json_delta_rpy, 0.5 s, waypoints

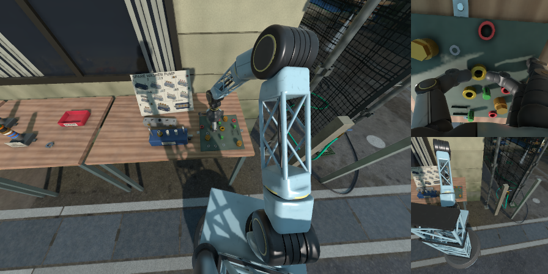R 653 316 840, 0 0 -100, 95 30 0, 27, tips 0 -28 158, 30 106 171, 0 22 160, -30 106 172. Base. Camera 10 220 1626, 56 13 -82, 23 -97 0

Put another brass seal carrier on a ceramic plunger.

{"arm": {"position": {"x": -1.0, "y": 1.0, "z": 12.9}, "rotation": {"roll": 0.0, "pitch": 0.2, "yaw": 0.0}, "grip": 0.08, "thumb": {"thumb_x": 0.0, "thumb_y": 10.8, "thumb_z": -5.2}, "index": {"index_x": 0.0, "index_y": -6.2, "index_z": 3.8}, "middle": {"middle_x": 0.0, "middle_y": -16.0, "middle_z": -8.0}, "ring": {"ring_x": 0.0, "ring_y": 2.5, "ring_z": -1.4}}}
